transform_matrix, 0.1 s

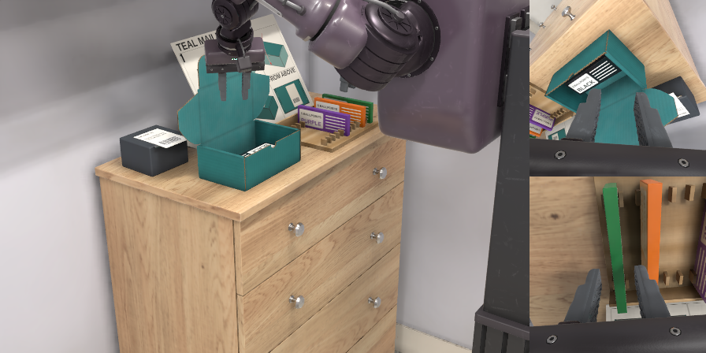R 594 -554 1055, 10 0 -99, -2 100 0, 32. L 499 33 1200, 30 -29 -91, 70 71 0, 32. Base. Camera -451 1144 1647, 57 -72 -40, -79 -61 -2
right matrix: -0.994 -0.019 0.103 0.594 -0.019 1.000 0.003 -0.554 -0.103 0.001 -0.995 1.055; gripper: 0.032
left matrix: -0.648 0.700 0.301 0.499 0.636 0.714 -0.292 0.033 -0.420 0.002 -0.908 1.200; gripper: 0.032
base: 0.000 0.000 0.000

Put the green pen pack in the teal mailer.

right matrix: -0.995 -0.019 0.102 0.594 -0.019 1.000 0.003 -0.553 -0.102 0.001 -0.995 1.043
left matrix: -0.648 0.700 0.301 0.499 0.636 0.714 -0.292 0.033 -0.419 0.002 -0.908 1.200
